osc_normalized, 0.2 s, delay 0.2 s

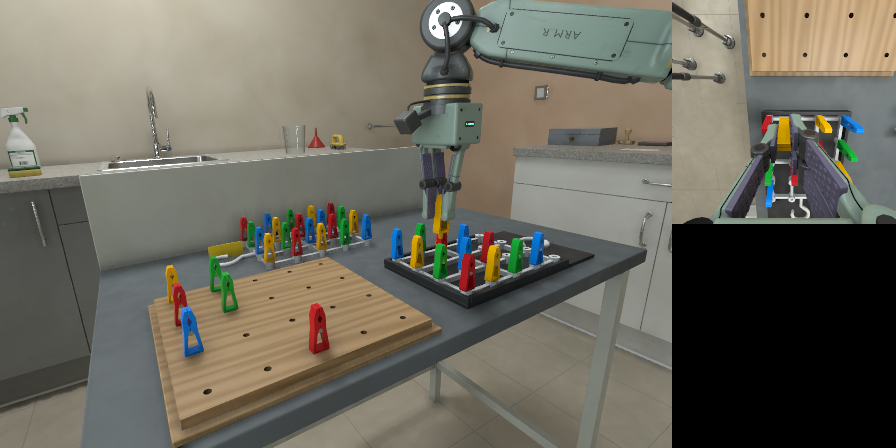R 653 6 152, 0 1 -100, 92 39 0, 12. Camera 146 228 281, 96 -11 -27, -13 -99 -4

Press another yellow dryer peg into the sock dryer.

[0.140, -0.256, 0.002, 0.000, 0.000, 0.000, 0.88]
